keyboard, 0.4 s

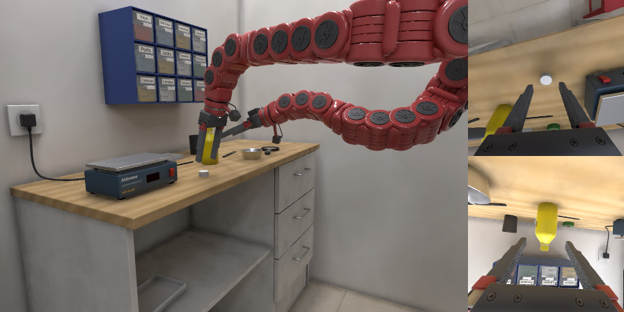R -17 112 1119, -83 39 41, -44 0 -90, 80. L -85 162 951, -21 96 17, -64 0 -77, 52. Camera 1025, 0 17 99, 100 1 0

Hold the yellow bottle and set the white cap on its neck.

R> a34 f15 w16 L> a6 f33 w6 e1
